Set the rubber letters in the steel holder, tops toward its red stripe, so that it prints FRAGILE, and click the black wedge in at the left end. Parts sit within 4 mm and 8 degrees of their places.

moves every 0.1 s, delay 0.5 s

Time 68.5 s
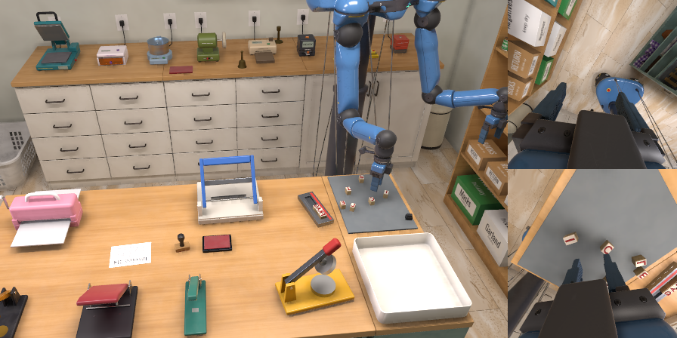C537 R629801616499600500450499413042e605762690 L777796697500600500410500456094e717761744

R500506500
hold
R500501500
hold
hold
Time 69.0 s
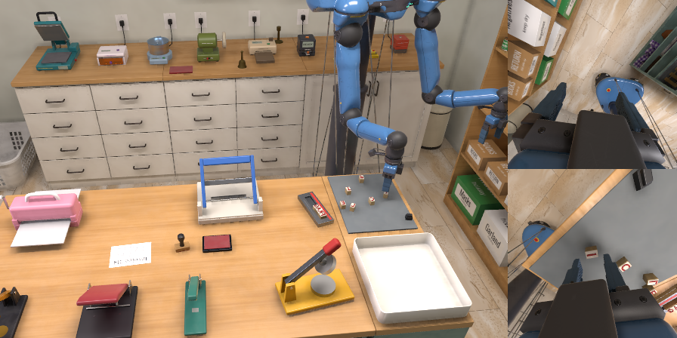C537 R639805619500600500459500409042e608762691 L777796697500600500410500456094e717761744

hold
R499504501
R499509502
R499513502
R499515501
R499511500
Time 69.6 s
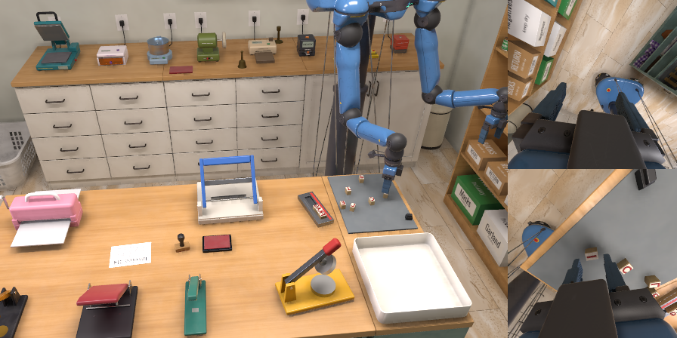C537 R639806619500600500459500409042e608762691 L777796697500600500410500456094e717761744

R500505500
R500502500
hold
hold
hold
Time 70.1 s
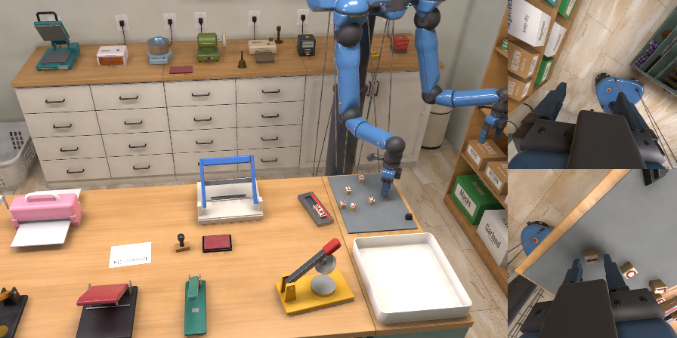C537 R638812619500600500459500409042e608762692 L777796697500600500410500456094e717761744

R500499500500500500460
R500499500500500500460
R500500500500500500460
hold
R500500501500500500471
hold
R500497500
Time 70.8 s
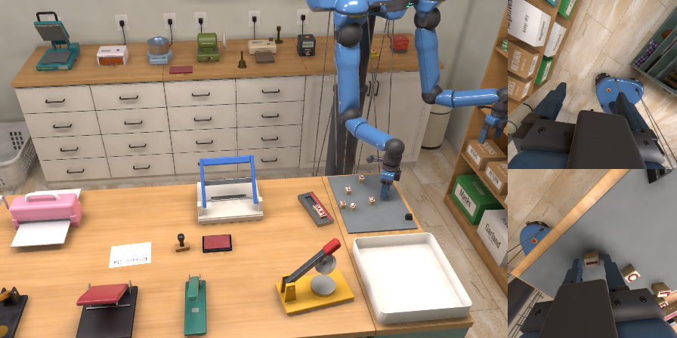C537 R638813619500600500459500409042e608762693 L777796697500600500410500456094e717761744

R500493500
R500488500
R499483500
R496479499500501500500
R490478498500503500500
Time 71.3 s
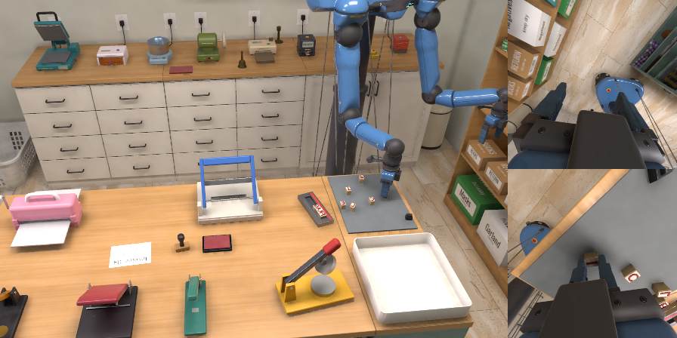C537 R638813619500600500459500409025e608762693 L777796697500600500410500456094e717761744

R479481495500506500500
R466486492500510500500
R455492490500513500500
R447497489500515501500
R443499488500517501500
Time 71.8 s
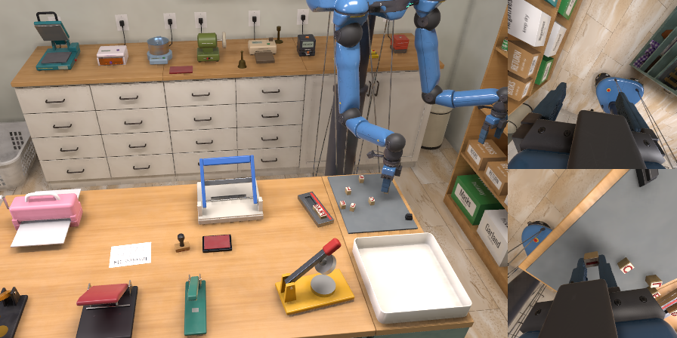C537 R638806619500600500459500409025e608762692 L777796697500600500410500456094e717761744

R442500487500517501500
R441500486500517501500
R441500486500517500500
R441500486500517500500
R441500487500517501500
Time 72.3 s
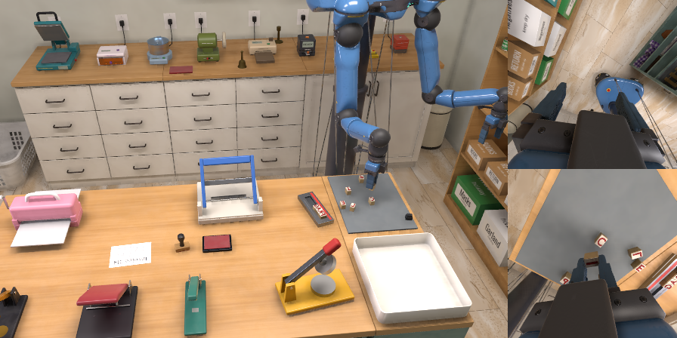C537 R618799615501600500441500419025e603762691 L777796697500600500410500456094e717761744

R445500488500516501500
R451499489500514501500
R462500491499511501500
R475501494499508501500
R487504497500505501500
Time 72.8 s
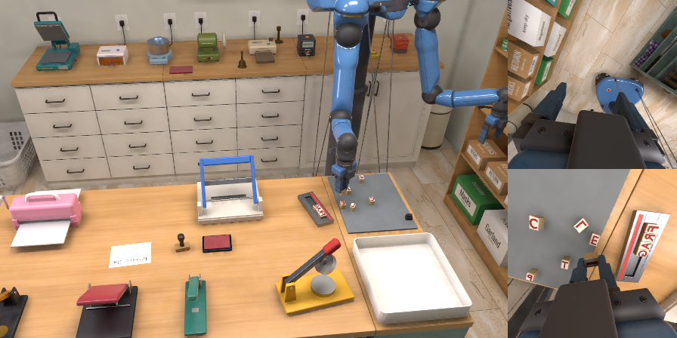C537 R586800608501600500418501442025e595760685 L777796697500600500410500456094e717761744

R494506498
R498507499
R500508500
R501508501
R500506500
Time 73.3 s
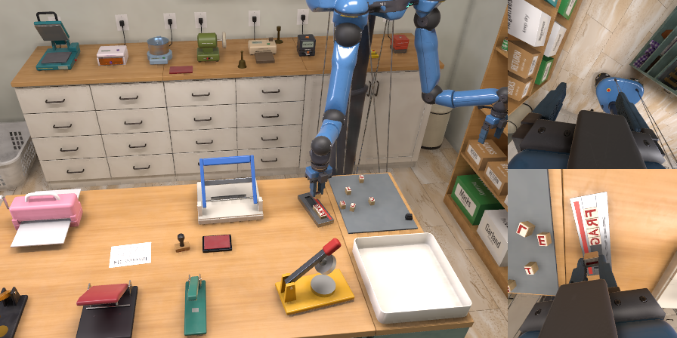C537 R562800603501600500407500463025e587757677 L777796697500600500410500456094e717761744

R500503500
hold
hold
hold
R500504500
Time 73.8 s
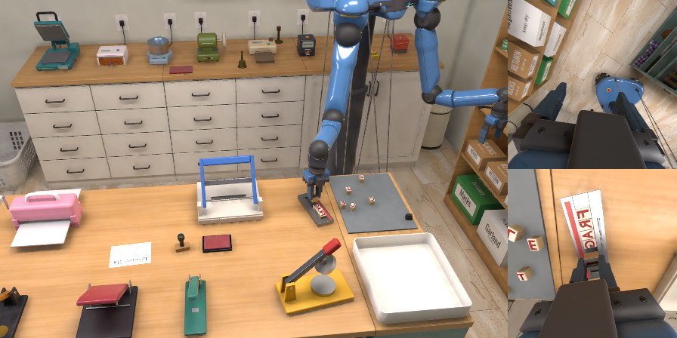C537 R561804602500600500406500465025e587757677 L777796697500600500410500456094e717761744

R501508500
R501509500
R501509500
R500508500
R500507500
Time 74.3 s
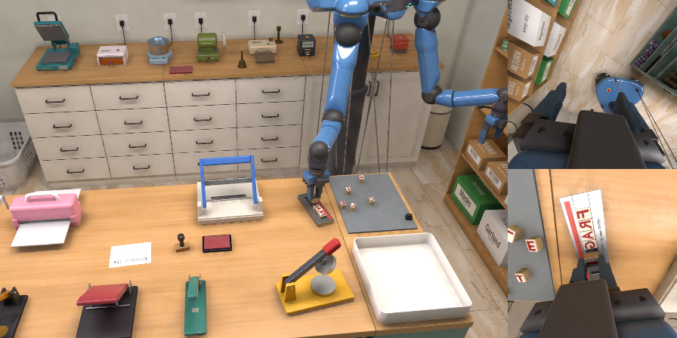C537 R561805602500600500406500465025e587757677 L777796697500600500410500456094e717761744

R500506500
R500506501
R501504499
R502503496
hold
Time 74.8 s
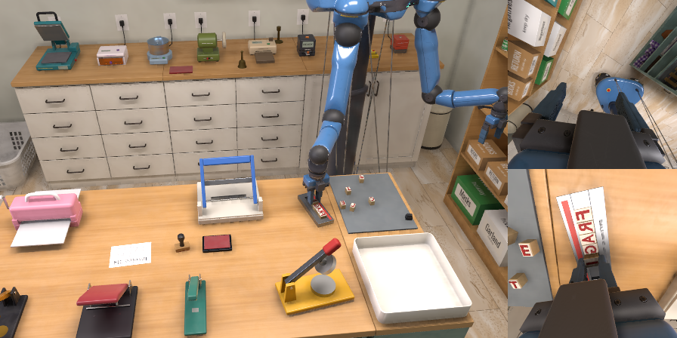C537 R561810602500600500406500465025e587757678 L777796697500600500410500456094e717761744

hold
R500500499500500500517
hold
hold
hold
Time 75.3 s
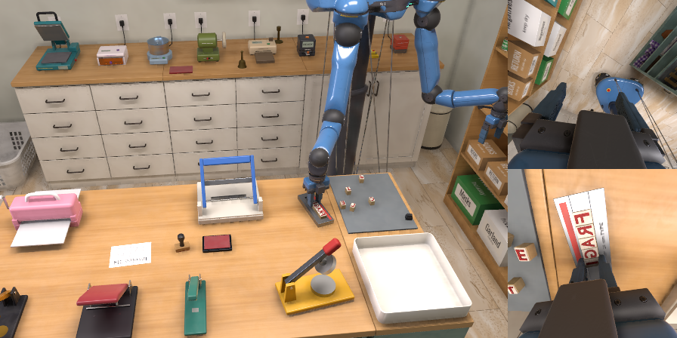C537 R561812601500600500406500465025e587757677 L777796697500600500410500456094e717761744

R500500500
hold
R500499501
R500496501
R500492500
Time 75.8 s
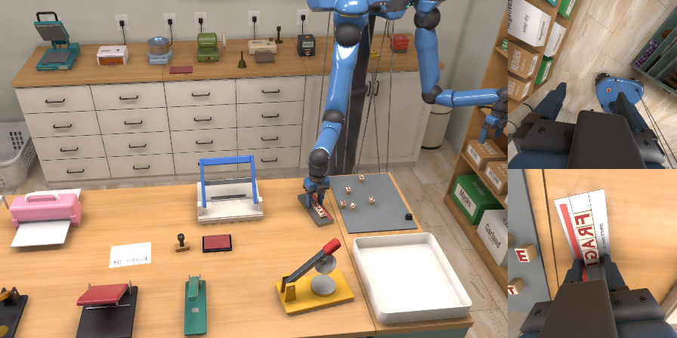C537 R562812601500600500406500465042e587756677 L777796697500600500410500456094e717761744

R500488500
R502484500500499500500
R507482500500495500500
R514483499500491500500
R526487498500485500500
R538491498500478500500
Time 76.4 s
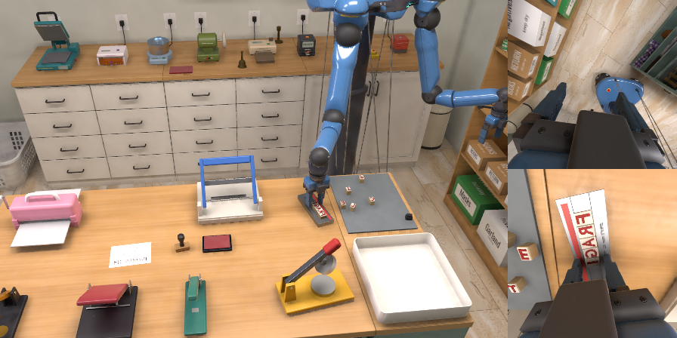C537 R562811601500600500406500465042e587756677 L777796697500600500410500456094e717761744

R548495497500473500500
R553499496500470499500
R550501497501471499500
R542502498500475500500
R530505498500482500500
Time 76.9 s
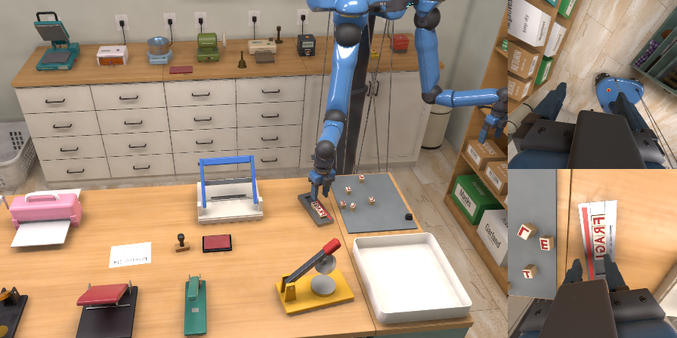C537 R568802601500600500412500452042e589757677 L777796697500600500410500456094e717761744

R519507499500489499500
R509507499500495499500
R502508500500498500500
R500507500
R500504500
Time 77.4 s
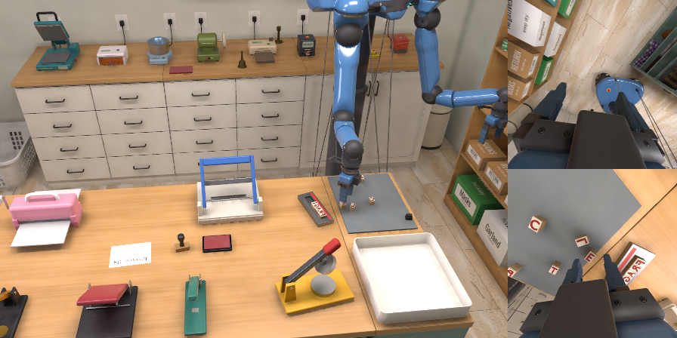C537 R594802599500600500448500415042e597758677 L777796697500600500410500456094e717761744

R500502500
hold
hold
hold
hold
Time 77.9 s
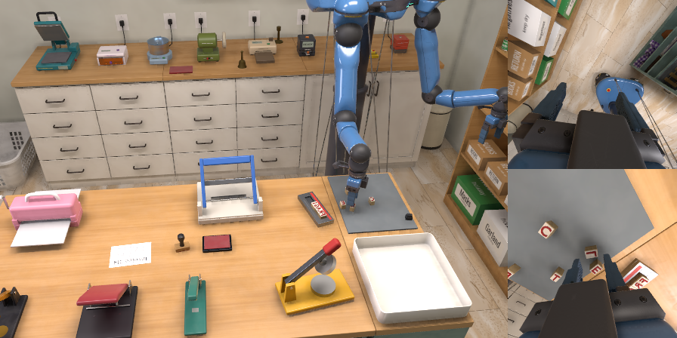C537 R599806598500600500458500409042e599758678 L777796697500600500410500456094e717761744

R500504501
R500509501
R500513501
R500514500
R500511500
R500506500
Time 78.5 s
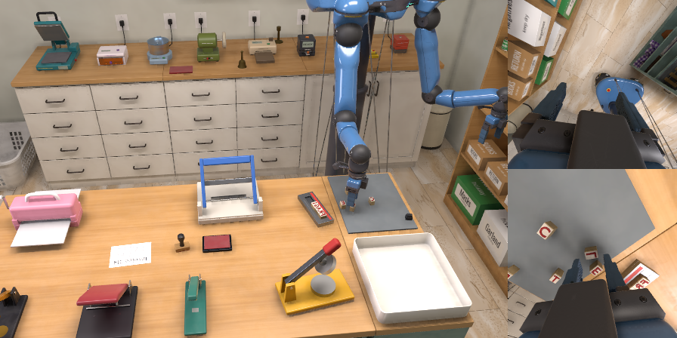C537 R599807598500600500457500410042e599758678 L777796697500600500410500456094e717761744

hold
hold
hold
R500500501500500500460
R500500500500500500460
